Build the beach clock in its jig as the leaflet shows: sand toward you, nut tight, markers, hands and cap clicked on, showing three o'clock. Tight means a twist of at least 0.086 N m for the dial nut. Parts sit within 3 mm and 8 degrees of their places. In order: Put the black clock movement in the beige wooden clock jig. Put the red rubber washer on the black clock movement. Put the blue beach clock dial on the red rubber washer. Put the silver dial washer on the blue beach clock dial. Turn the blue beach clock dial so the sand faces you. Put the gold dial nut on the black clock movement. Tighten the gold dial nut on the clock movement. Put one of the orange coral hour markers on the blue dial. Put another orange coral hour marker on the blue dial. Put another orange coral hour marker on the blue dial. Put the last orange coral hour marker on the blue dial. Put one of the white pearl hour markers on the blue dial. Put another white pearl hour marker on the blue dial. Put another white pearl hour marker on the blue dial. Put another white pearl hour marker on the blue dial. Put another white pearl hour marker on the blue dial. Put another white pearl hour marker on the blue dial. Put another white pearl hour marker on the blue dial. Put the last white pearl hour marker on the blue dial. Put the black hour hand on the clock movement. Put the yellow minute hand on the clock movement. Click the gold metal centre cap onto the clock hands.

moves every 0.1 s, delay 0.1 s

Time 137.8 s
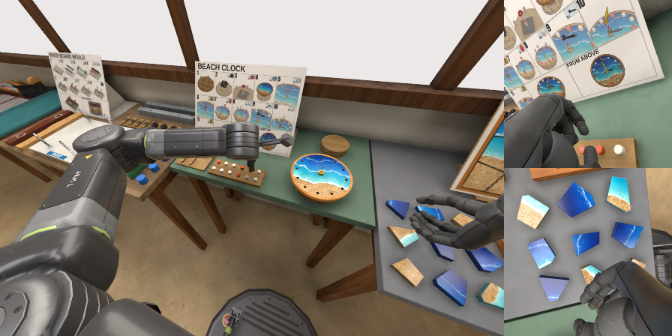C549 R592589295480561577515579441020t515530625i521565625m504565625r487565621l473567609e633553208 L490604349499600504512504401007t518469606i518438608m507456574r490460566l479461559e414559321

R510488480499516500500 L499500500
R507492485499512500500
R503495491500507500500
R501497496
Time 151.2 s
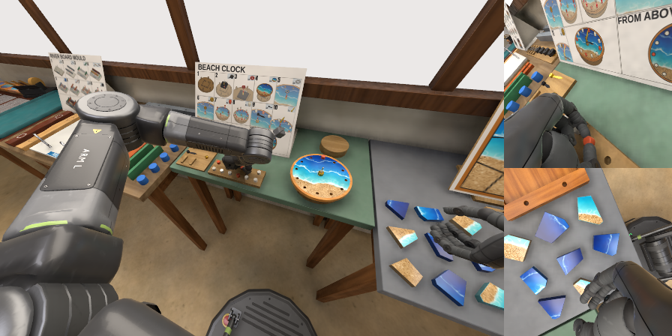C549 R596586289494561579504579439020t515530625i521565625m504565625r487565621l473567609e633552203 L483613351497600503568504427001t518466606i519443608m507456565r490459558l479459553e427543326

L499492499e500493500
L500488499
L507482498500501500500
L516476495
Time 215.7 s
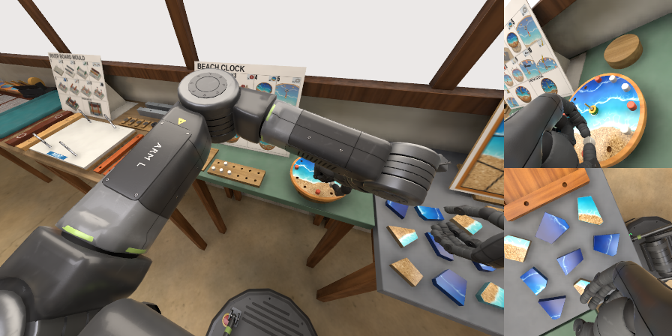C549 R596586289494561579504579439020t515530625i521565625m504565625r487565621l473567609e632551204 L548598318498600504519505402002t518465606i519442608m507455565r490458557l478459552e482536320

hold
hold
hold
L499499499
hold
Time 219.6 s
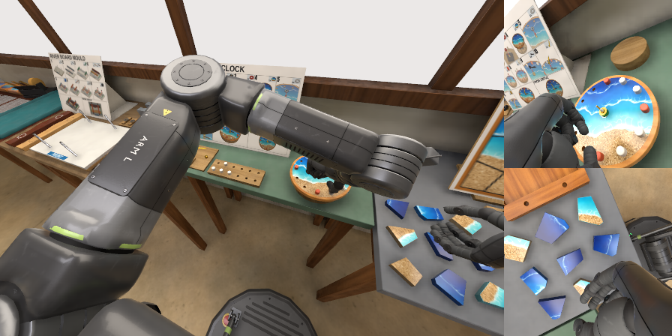C549 R596586289494561579504579439020t515530625i521565625m504565625r487565621l473567609e632551204 L538591322500600505518505402007t517469606i518437608m507457573r490460563l478461558e470529323

L447506520500503500500m500500502e447485508
L446507520r500500502e444490506
L446508519499503501500e442501505
L446508520e441505502
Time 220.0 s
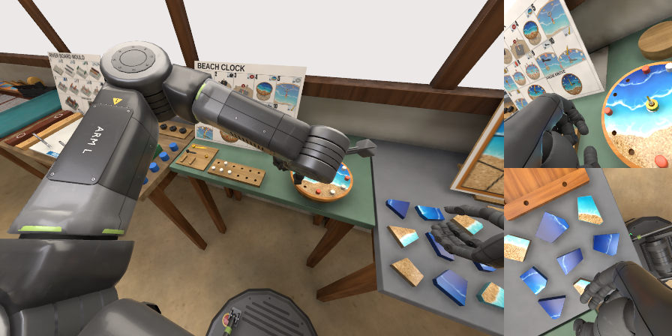C549 R596586289494561579504579439020t515530625i521565625m504565625r487565621l473567609e632551203 L517594330500600504514504401007t517469607i518437608m507457574r490460566l478461559e448526325

L446509520500502500500e441505497
L446508520500502500500e439509493
L447508519500503500500e438516489
L446509519
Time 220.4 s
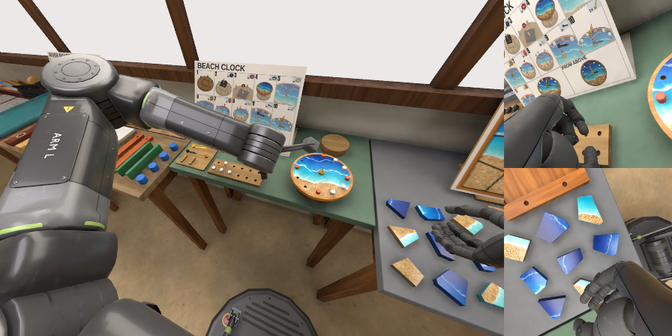C549 R596586289494561579504579439020t515530625i521565625m504565625r487565621l473567609e632551203 L496597337500600504511504401007t517469607i518437608m507457574r490460566l478461559e423530323

L445509520500502500500
L448509519500502500500
L458512515501502500500
L471515510e472511484
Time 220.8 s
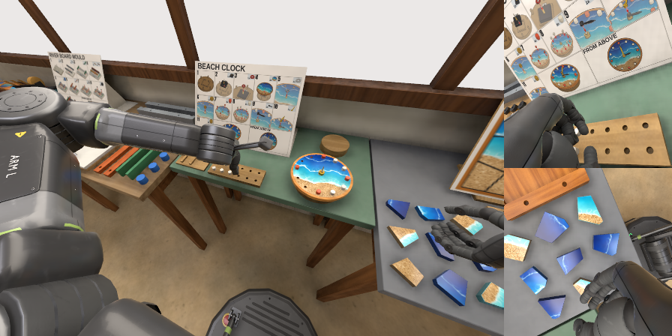C549 R596586289494561579504579439020t515530625i521565625m504565625r487565621l473567609e633551203 L477602345500600504508504400007t517469607i518437608m507457574r490460566l478461559e401537313

L485511505500501501500e486505492
Le497500498
hold
L500498499
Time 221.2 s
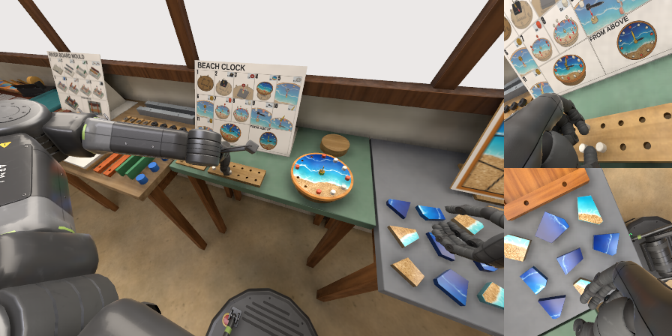C549 R596585289494561579504579439020t515530625i521565625m504565625r487565621l473567609e633551203 L472604346499600504507504400007t517469607i518437608m507457574r490460566l478461559e398537311

hold
L499504499
L500513500
L500519500
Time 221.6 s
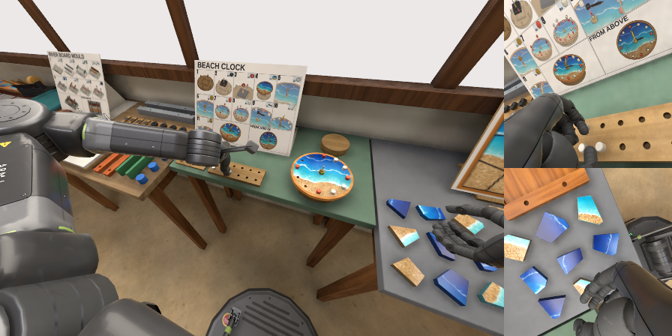C549 R596585289494561579504579439020t515530625i521565625m504565625r487565621l473567609e633551203 L472606346499600504507504400007t517469607i518437608m507457574r490460566l478461559e398538312

L500518500
L499512499
L499505499
hold
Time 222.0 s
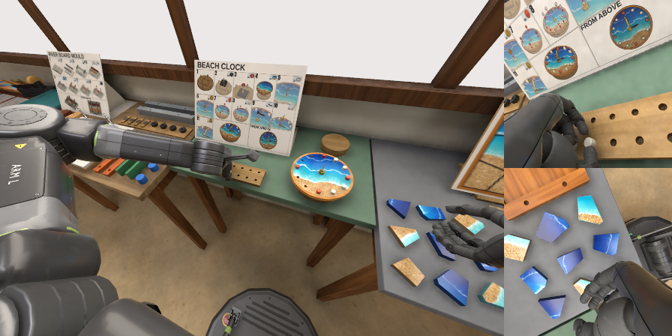C549 R596585289494561579504579439020t515530625i521565625m504565625r487565621l473567609e633551203 L472612346499600504507504400007t517469607i518437608m507457574r490460566l478461559e399541312

L500499499
Lt500495500i501505500
hold
Li501505500
Lt500501500
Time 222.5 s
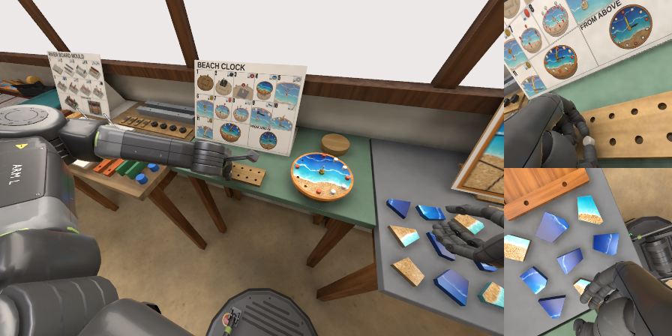C549 R596585289494561579504579439020t515530625i521565625m504565625r487565621l473567609e633551203 L473612346499600504507504400002t517466607i518441608m507457574r490460566l478461559e399541313

Lt500501498i500502498m500500499r500500499
Lt500498497i500503497m500500497r500500497l501499497
Lt501497498i500503498
Lt501496499m500500497r500500497
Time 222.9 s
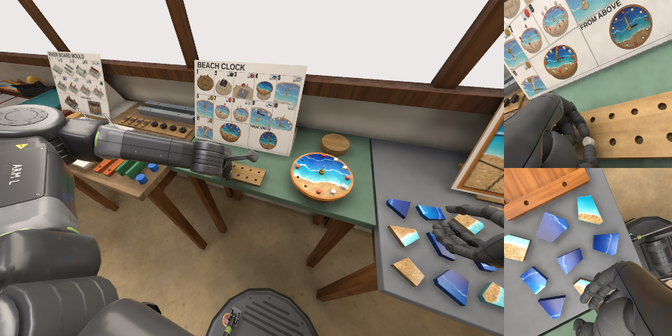C549 R596585289494561579504579439020t515530625i521565625m504565625r487565621l473567609e633551203 L473612346499600504507504400002t517466605i519442607m507457573r490460564l479461558e399541313

Lm500500497r500500497l500500498
Li500503500m500500497l500500498
Lm500500497r500500497l500500498
Lm500500497l500499498
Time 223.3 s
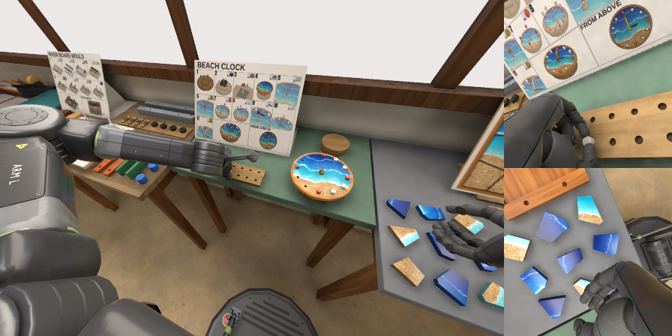C549 R596585289494561579504579439020t515530625i521565625m504565625r487565621l473567609e633551203 L473612346499600504507504400001t518466606i518442608m507457569r491460561l479460555e399541313

Lt500496498i501504498m500500497r499499498l500499498
hold
Lm500499498r500499499
hold
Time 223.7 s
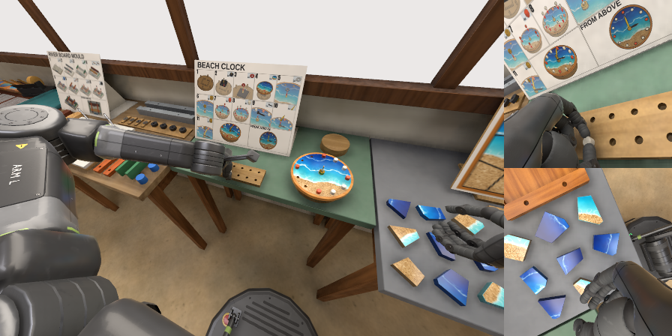C549 R596585289494561579504579439020t515530625i521565625m504565625r487565621l473567609e633551203 L473612346499600504507504400001t517466606i519443608m507457566r490459559l478459553e399541313

L499498499r500499499l500500499
L499496499
L500492499
L501489499
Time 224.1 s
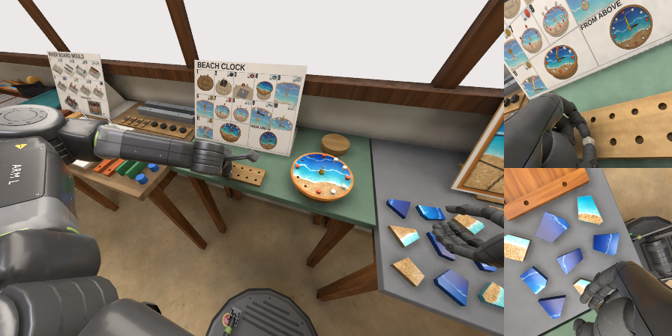C549 R596585289494561579504579439020t515530625i521565625m504565625r487565621l473567609e633551203 L472611346499600504507504400002t517466606i519443608m507456565r490458558l478459552e399541312

L505483497
L513478494e509488505
L529479488e527483515
L543484483e545484523
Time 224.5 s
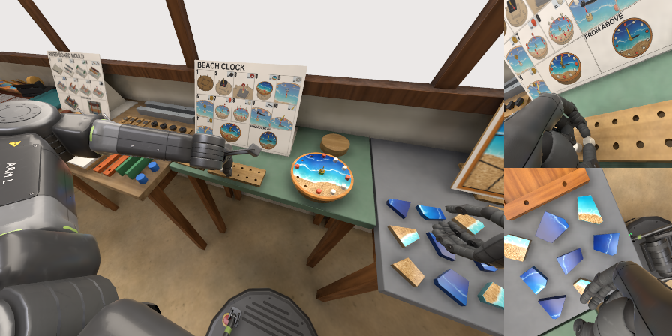C549 R596586289494561579504579439020t515530625i521565625m504565625r487565621l473567609e633551203 L476605345500600504507504400002t517466606i519443608m507456565r490458558l478459552e403537315

L552488479500499500500e556487526
L554488479e560489523
L553488479e561488517
L552488479e561489512
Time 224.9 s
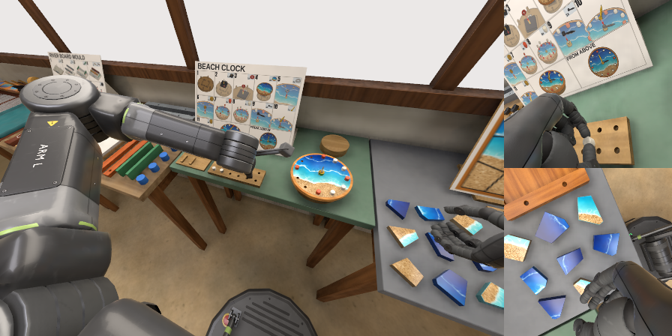C549 R596585289494561579504579439020t515530625i521565625m504565625r487565621l473567609e632551203 L496600337499600504508504400002t517466606i519443608m507456565r490458558l478459552e426531324

L552489478
L551495478
L552496479
L550500480500499499500e559502496
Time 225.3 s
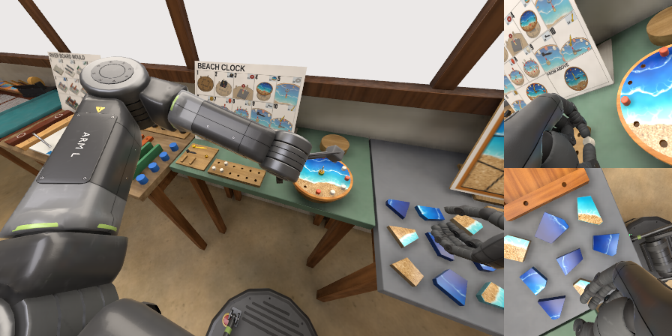C549 R596586289494561579504579439020t515530625i521565625m504565625r487565621l473567609e632551203 L517597329499600504508504400002t517466606i519443608m507456565r490458558l478459552e450530326

L538508484
L524514490
L509512496
hold
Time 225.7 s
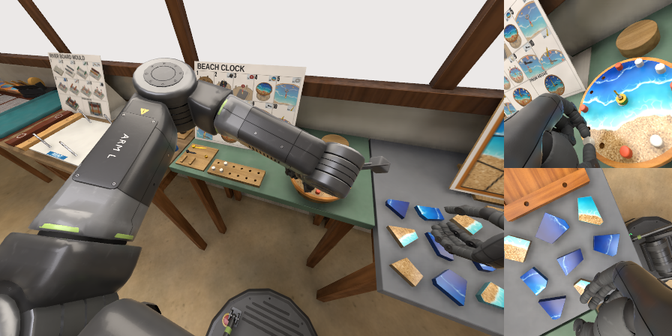C549 R596586289494561579504579439020t515530625i521565625m504565625r487565621l473567609e632551203 L531601324499600504509504401002t517466606i519443608m507456565r490458558l478459552e463533325

hold
hold
hold
L499502500
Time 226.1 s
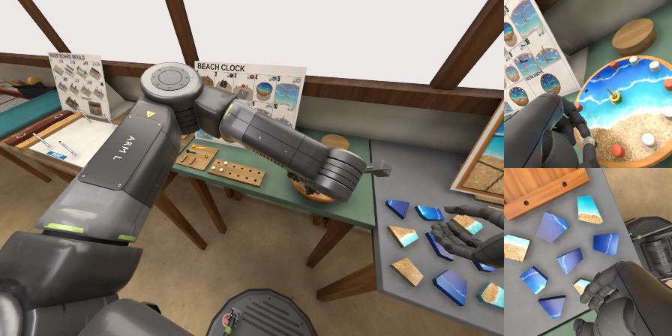C549 R596586289494561579504579439020t515530625i521565625m504565625r487565621l473567609e632551203 L532602324500600504509504401002t517466606i519443608m507456565r490458558l478459552e463533325

L498504500
L498504500
L498501499
hold
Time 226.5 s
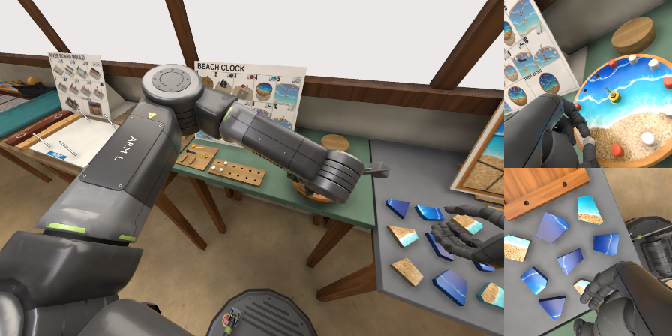C549 R596586289494561579504579439020t515530625i521565625m504565625r487565621l473567609e632551203 L532603324500600504509504401002t517466606i519443608m507456565r490458558l478459552e463534325

hold
hold
Lt501494498i501506498
Lt502488495i502511495m500500501l501500501
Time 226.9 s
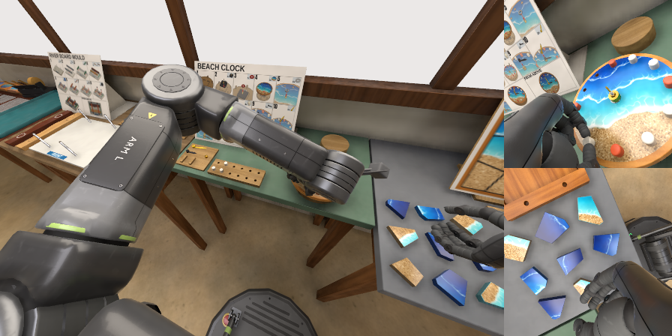C549 R596586289494561579504579439020t515530625i521565625m504565625r487565621l473567609e632551203 L532603324500600504509504401002t517466606i519443608m507456565r490458558l478459552e463534325

Lt502482490i503516490
Lt503481489i503517488m500500499r500499499l500499500
L499502500i503518488l500499499
L499504500m500500498r500499498
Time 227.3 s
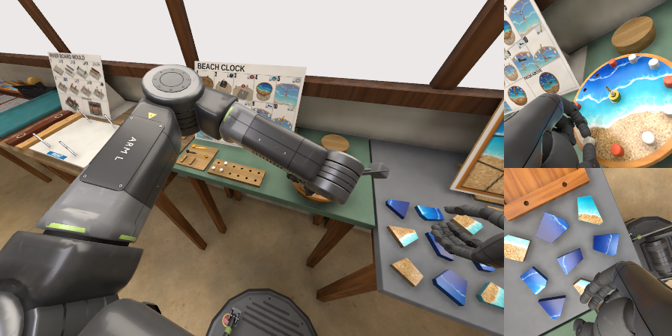C549 R596586289494561579504579439020t515530625i521565625m504565625r487565621l473567609e632551203 L532603324500600504509504401001t518465606i519443608m507455565r490458558l478459552e463534326

L499505500l500500499
L499506500
L499507500
L499508500
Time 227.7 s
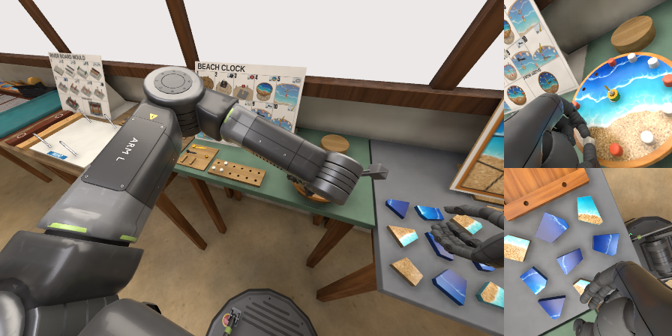C549 R596586289494561579504579439020t515530625i521565625m504565625r487565621l473567609e632551204 L532604324500600504509504401001t518466606i518443608m507456563r490457556l478458551e464535326

hold
hold
hold
L498503500
L498500500t502485492i503514492
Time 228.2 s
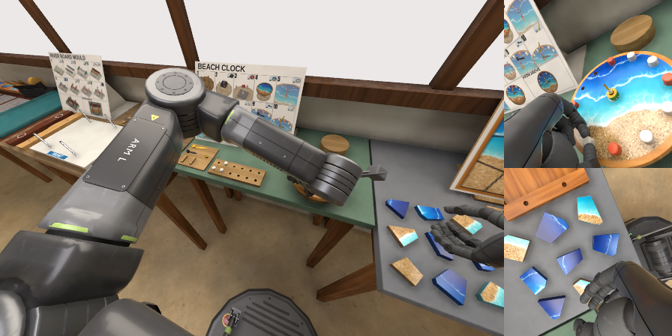C549 R596586289494561579504579439020t515530625i521565625m504565625r487565621l473567609e632551204 L532605324500600504509504401001t518466606i518443608m507456563r490457556l478458551e464536326

Lt500495498i501505498
Lt500501500i500499500
Lt500502500
L499500499t500503501i500498500
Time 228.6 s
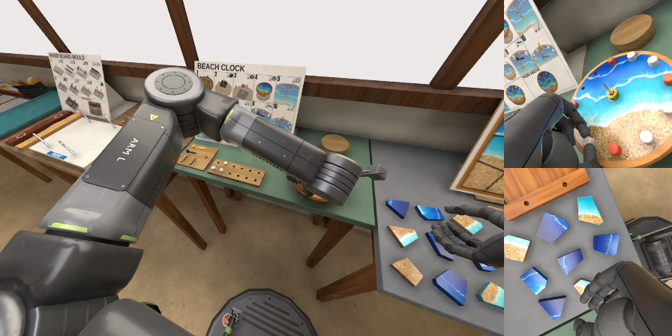C549 R596586289494561579504579439020t515530625i521565625m504565625r487565621l473567609e632551203 L531605324500600504509504400003t518467606i518442608m507456563r490457556l478458551e463535326

Lt500503501i500497500
Lt500502500
hold
L498497500t500501499
L496486501t500500499i500498500m500501503r500501502l500501502e495488499
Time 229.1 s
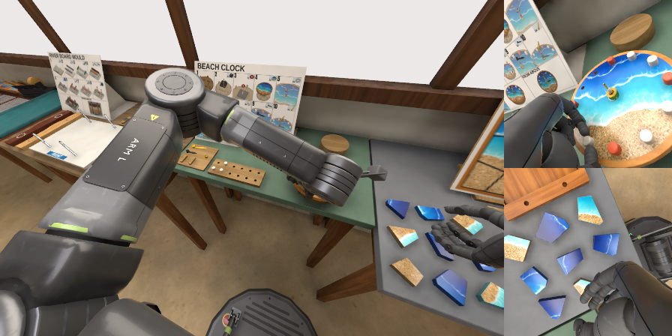C549 R596586289494561579504579439020t515530625i521565625m504565625r487565621l473567609e632551203 L532605324500600504509504401007t518469606i518439608m507456563r490457556l478458551e464535326

L491475504i499498500m500500506r500501504l501502503
L476476512500499500500t499499500m500501507r500503505l501502506
L461487520m499500506r500501506
L452496525500498500500m499500505
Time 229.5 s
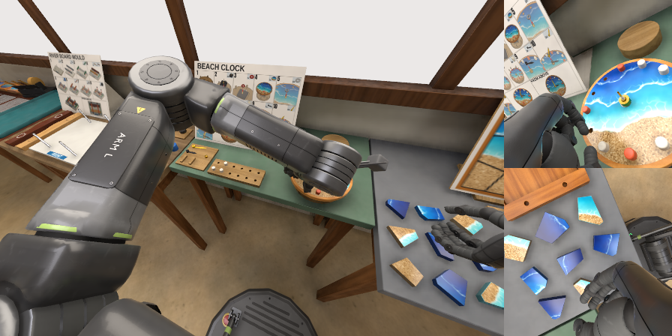C549 R596586289494561579504579439020t515530625i521565625m504565625r487565621l473567609e632551203 L525597327500600504510504401007t518469606i518437608m507456570r490460561l479460556e453530326

L450499525500498500500m500500502r500499503l500500502e447499500
L451501524500498500500m500500502r500500502l500500502e449499496
L450502525500498500500r500500502e447503493
L450503525500498500500e447505490
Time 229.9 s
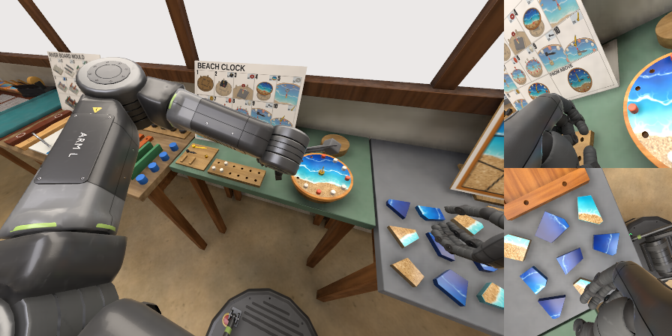C549 R596586289494561579504579439020t515530625i521565625m504565625r487565621l473567609e632551203 L506597337500600504512504401007t517469606i518437608m506457573r490459565l479461559e432531325

L450505525500498500500e448506487
L451505525501498500500
L451505525501498500500m500500501
L451504525500498500500
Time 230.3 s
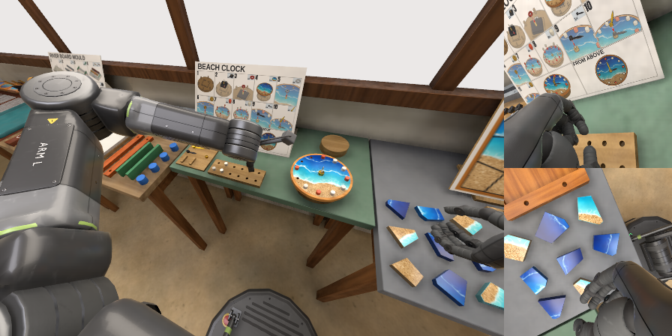C549 R596586289494561579504579439020t515530625i521565625m504565625r487565621l473567609e633551203 L487600348500600505515504401007t517469606i518437608m506457574r490459566l478461559e411534319

L453505524500498500500
L462509519e472508483
L474512512500499501500
L487508506
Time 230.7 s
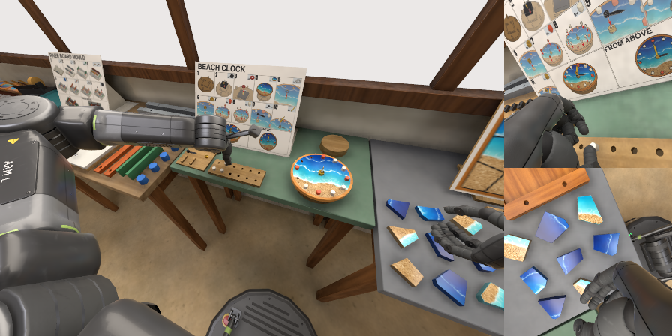C549 R596586289494561579504579439020t515530625i521565625m504565625r487565621l473567609e633551203 L470603356500600504517504402007t517469606i518437608m506457574r490459566l478461559e399538312

L495503502
hold
hold
hold
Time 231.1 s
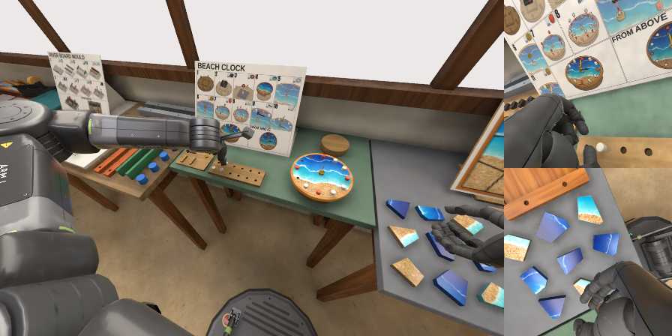C549 R596586289494561579504579439020t515530625i521565625m504565625r487565621l473567609e633551203 L468605357499600504517504402007t517469606i518437608m506457574r490459566l478461559e398538311

L500508499
L500517499
L500521499
L500516500
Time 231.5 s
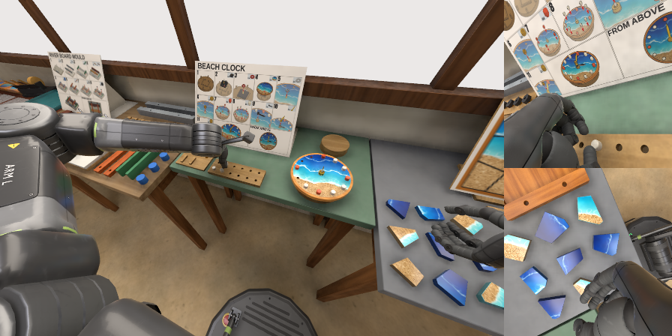C549 R596586289494561579504579439020t515530625i521565625m504565625r487565621l473567609e633551203 L468610357499600504517504402007t517469606i518437608m506457574r490459566l478461559e399540312

L500508499
L500502499
hold
Lt500498500i500503500
Lt500496500i500505500
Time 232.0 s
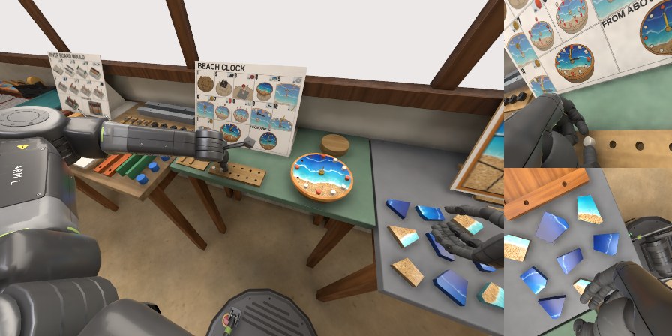C549 R596586289494561579504579439020t515530625i521565625m504565625r487565621l473567609e633551203 L468612357499600504517504402007t517469606i518437608m506457574r490459566l478461559e399541313

hold
Lt500497500i500505500
Lt500502500i500501499
Lt501500499i501503498m500500499r500500499
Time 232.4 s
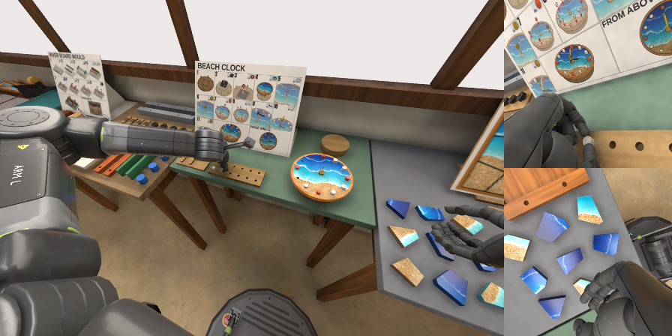C549 R596586289494561579504579439020t515530625i521565625m504565625r487565621l473567609e633551203 L468612357499600504517504402001t517466606i518441609m506457574r490459566l478461559e399541313

Lt501498498m500500497r500500497l500500497
Ll501500497
Lt500496499i500503499m500500497r500500497
Lm500500497r500500497l501499498
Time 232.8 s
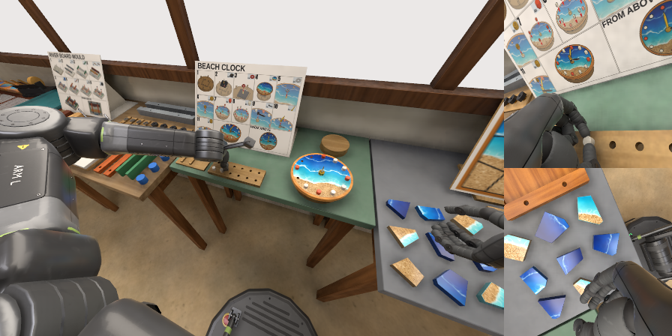C549 R596586289494561579504579439020t515530625i521565625m504565625r487565621l473567609e633551203 L468612357499600504517504402001t518466605i519442607m506457572r490459563l479461557e399541313

Lm500500497l500500498
Lm500500497r500500497l500500498
Li500504499m500500497l500500498
hold
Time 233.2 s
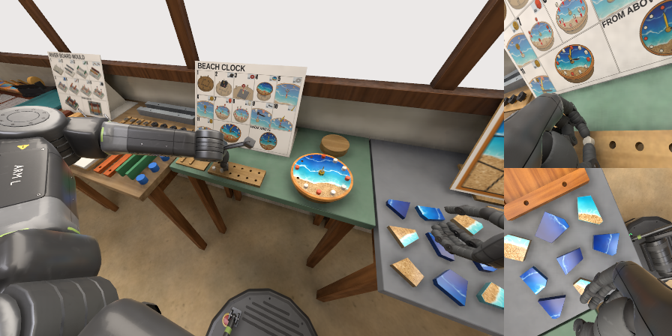C549 R596586289494561579504579439020t515530625i521565625m504565625r487565621l473567609e633551203 L468612357499600504517504402001t518466606i518442608m506457567r490459559l479460554e399541313

Lm500499498r499499498l500499498
hold
L499498499
L499497499
L500494499
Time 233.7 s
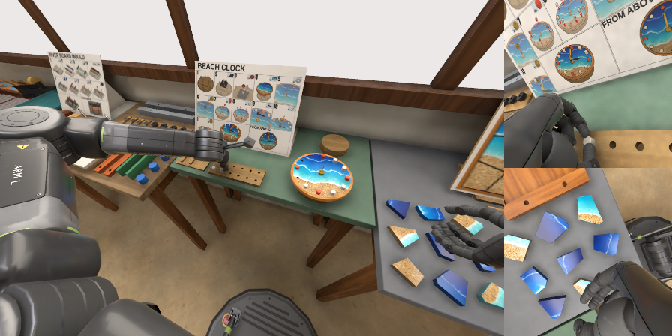C549 R596586289494561579504579439020t515530625i521565625m504565625r487565621l473567609e633551203 L468612357499600504517504402001t518466606i518442608m506456565r490459558l478459552e399541313

L500491499
L503486498500501500500
L509480495500503500500
L522479490501508500500e510488505
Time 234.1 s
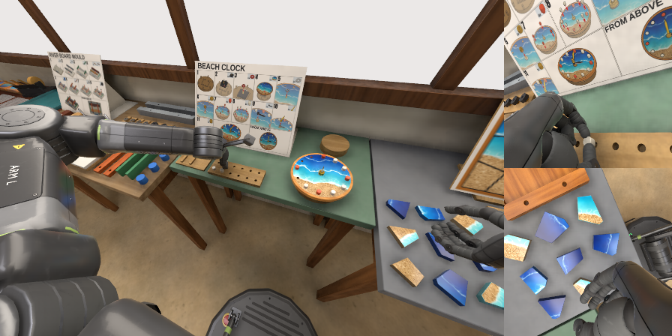C549 R596586289494561579504579439020t515530625i521565625m504565625r487565621l473567609e633551203 L469608357499600504517504401001t518466606i518443608m506456565r490459558l478459552e399540312

L538483484500513500500e519486511
L549487479500517500500e530489516
L553489477500518500500e533491517
L553490477500518500500e534491516
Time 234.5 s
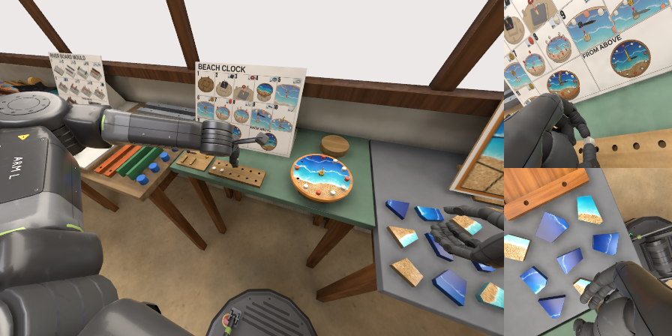C549 R596586289494561579504579439020t515530625i521565625m504565625r487565621l473567609e633551203 L484602351500600505498505400001t518466606i518443608m506456565r490459558l478459552e409535318

L553488477500518499500e536490514
L552489477500519499500e536491512
L552491477500519500500e538492511
L553492478500518500500e540493510
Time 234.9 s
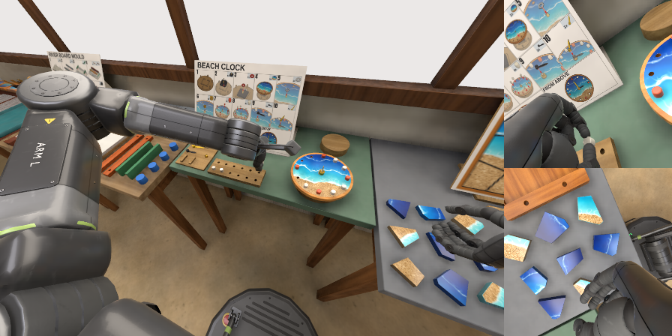C549 R596585289494561579504579439020t515530625i521565625m504565625r487565621l473567609e632551203 L506598342501600504473505404001t518466606i518443608m506456565r490459558l478459552e423531323

L553497478500518499500e540498509
L544504481499515499500e534503507
L530511486500511499500e525507505
L516513492500506499500e516506503
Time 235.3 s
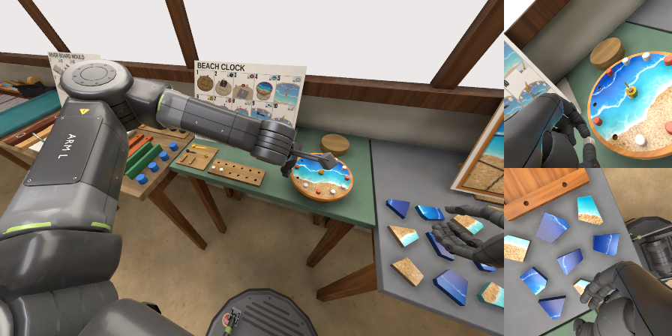C549 R596586289494561579504579439020t515530625i521565625m504565625r487565621l473567609e632551203 L525598334502600504452504412001t518466606i518443608m506456565r490459558l478459552e437531326

Le505506502
L500501500
hold
hold
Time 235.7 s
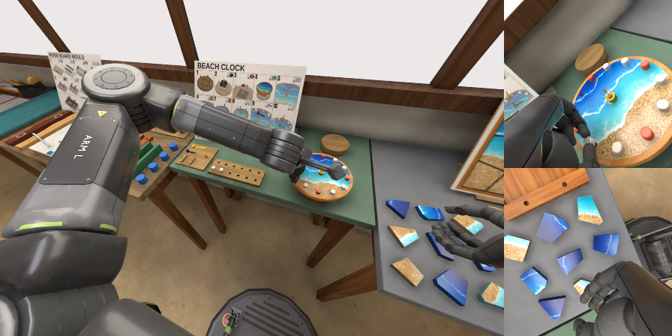C549 R596586289494561579504579439020t515530625i521565625m504565625r487565621l473567609e632551203 L528601332503600504449504414001t518466606i518443608m506456565r490459558l478459552e439533326

L499502500
L498505500
hold
hold
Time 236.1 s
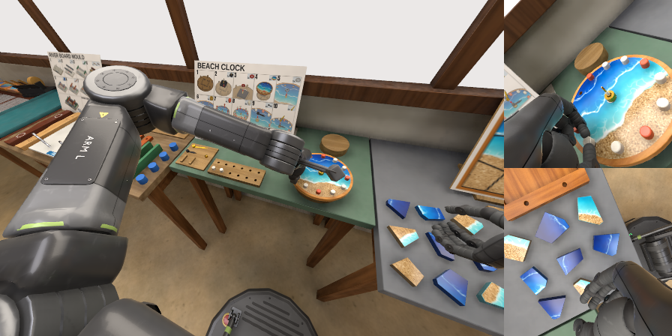C549 R596586289494561579504579439020t515530625i521565625m504565625r487565621l473567609e632551203 L528603333503600504449505414001t518466606i518443608m506456565r490459558l478459552e439534327

hold
Lt501492496i502508496l500500501
Lt502486492i503513492
L499500499t502482489i504517489m500500499r500499500l500499500
Lm500499498r500499499l500499499
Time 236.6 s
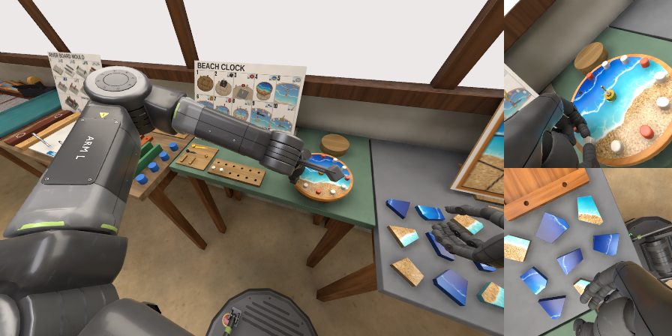C549 R596586289494561579504579439020t515530625i521565625m504565625r487565621l473567609e632551203 L528603333503600504449504414001t518465606i518443608m506456565r490459558l478459553e439534327

L499502499
L499504500r500499498
L499505500t503482490m500500499l501500499
L499506500
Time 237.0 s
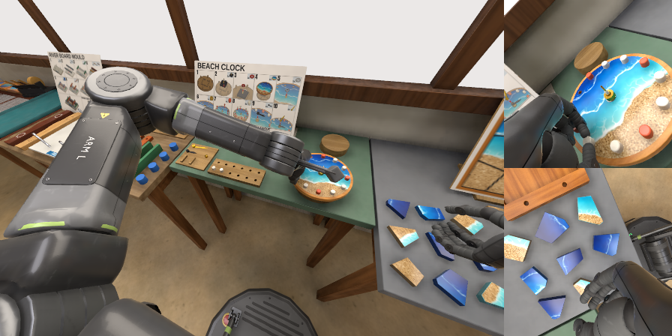C549 R596586289494561579504579439020t515530625i521565625m504565625r487565621l473567609e632551203 L528603333503600504449505414001t517465606i518442608m506455564r490457556l478458552e439534327

L499507500
L499508500
hold
hold
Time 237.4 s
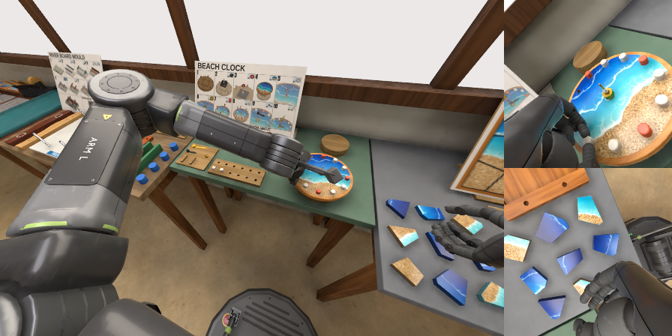C549 R596586289494561579504579439020t515530625i521565625m504565625r487565621l473567609e633551203 L528604333503600504449505414001t517465606i518442608m506455563r490457556l478458551e439535327

hold
L499503499
L499500499t502486493i503514492
L499500500500501501500t501495498i501505498
Lt500501500i500499500
